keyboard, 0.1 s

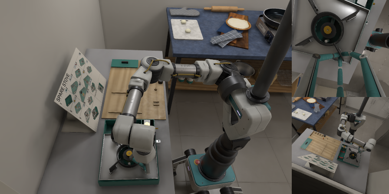R 24 850 349, 4 100 8, 98 -2 -19, 0, tips 0 -6 198, 8 5 199, -4 1 198. Base. Camera 963, 3 75 66, 100 -4 0

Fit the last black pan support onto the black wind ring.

> f2 i1 j1 z7
